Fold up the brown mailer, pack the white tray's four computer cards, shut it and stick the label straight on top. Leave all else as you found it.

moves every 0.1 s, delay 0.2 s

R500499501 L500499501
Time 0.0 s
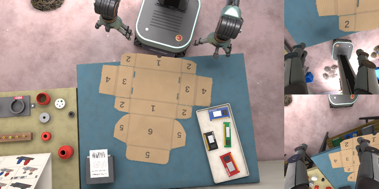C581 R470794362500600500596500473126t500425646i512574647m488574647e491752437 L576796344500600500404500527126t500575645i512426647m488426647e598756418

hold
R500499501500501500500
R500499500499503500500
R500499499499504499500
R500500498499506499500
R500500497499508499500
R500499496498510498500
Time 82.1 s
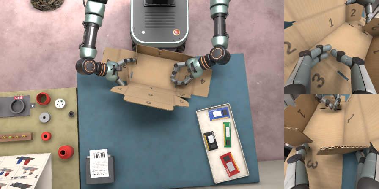C581 R489823319580560501501500400126t500427646i512578643m488569648e456770396 L537822317422555469457489589000t500507639i512491643m488487642e585785415

Rt500493496i500505498m500508496 Lm500489505
Rt500498499m500501499 Lt500502501m500489505
Lm500488504
L500500500500500500500m500488504
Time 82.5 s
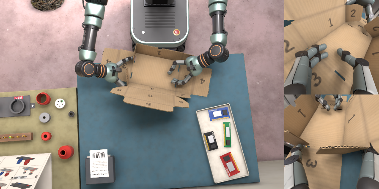C581 R489822319580560502503500400126t500417641i512582643m488582642e456768394 L537821318423555468455488588025t500523645i512479646m488483646e584786416

Lm500487503
Lm500488503
hold
hold
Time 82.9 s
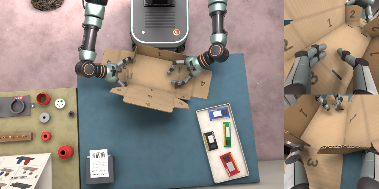C581 R489822319580560502503500400126t500418642i512582643m488581643e456768394 L536821318423555468455489589028t500523646i512479646m488477647e584786416

hold
R500500505500502500500t500496497i500504496m500504497 L501506501m500494501
R500501508500503500500t500487490i500514489m500513491 L501509501
R500502510500504501500t500481484i500523483m500521486 L501510502m500494501
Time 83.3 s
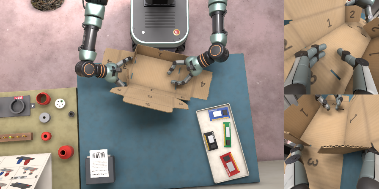C581 R489823320580560501501500400126t500416640i512584641m488583641e456769395 L536821317423554467455489589028t500523646i512479646m488477647e584785416

R500501509500504501500i500517489 L501509503m500494501
R500502509500504500500
R500502509500504500500i500503498
R501502509500504501500
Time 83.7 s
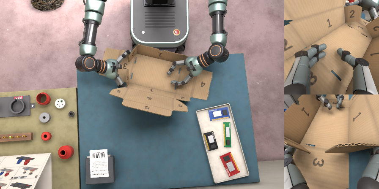C581 R489823323579561497497500400126t500399626i512602629m488601629e454775403 L536821317422554467455490589028t500523646i512479646m488477646e584785416

R501502510500504501500 Lm500494502
R500502510500504500500
R501502509500505500500 Lm500495502
R506501505500509500500 Lm500495503
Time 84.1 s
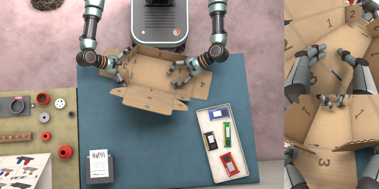C581 R489824328579561492490500401126t500399626i512603628m488602629e453780410 L536821317423554467455490589028t500523646i512479646m488477646e584785416

R511500501500513499500
R510499496499511498500
R506499491
R501500487500499499500 Lm500495502
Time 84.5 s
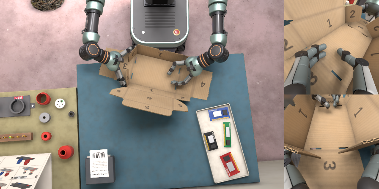C581 R492825328577561481476500403126t500399626i512603628m488602629e454785418 L536821317423554467455490589028t500523646i512479646m488477647e584785416

R499500484500495500500
R498500483500493500500t500499500 L501509503
R499500483500492501500 Lm500497501
R499500483500491501500 Lm500498501
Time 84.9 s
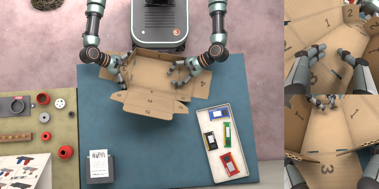C581 R491825322579560485481500402126t500398625i512603628m488602629e455780409 L536821317423554466455490589029t500523646i512479646m488476647e584785416

R499499485499492501500
R500498491499495500500 Lm500500501
Rt500502501
Lm500501500
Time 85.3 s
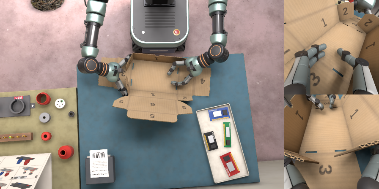C581 R491825317580560493492500400126t500397625i512603628m488602629e456771397 L536821317423554466455491589029t500523646i512479646m488475647e584785416

hold
Lm500502500
R501500499
R502500496 Lm500503500
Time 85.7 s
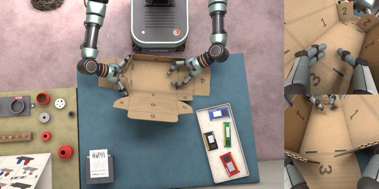C581 R491824317580560493492500400126t500398625i512603628m488602629e456771397 L536821317423554466455491589029t500523646i512479646m488475647e584785416

R504499494500499500500 Lm500504500
R504499495
Lm500505500
Rt500501501 Lm500505500
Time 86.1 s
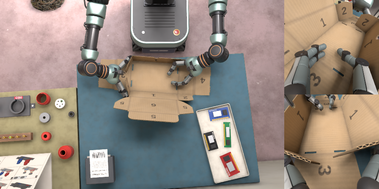C581 R491825316580560495493500400126t500398625i512603628m488602629e457768394 L537821317423554466455491589029t500523646i512479646m488475647e584785416

Lm500506500
Ri500495503m500495503 Lm500506499
R502498500i500486509m500487509 Lm500507499
R501497502t500501500i500500499m500487508
R501497503i500504497m500488507 Lm500507499
R500496504m500491505 Lm500507499
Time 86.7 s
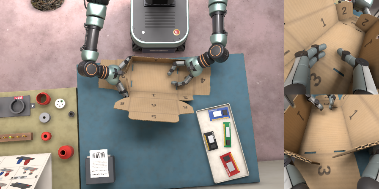C581 R491824315580560494493500400126t500398625i512596633m488594634e457769395 L537821317423554466455491589028t500523646i512479646m488476647e584785416

R499496505t500499500m500495504
R499496504 Lm500506499
R499496504m500497503 Lm500504500
R499497504t500505504i500497503m500498501
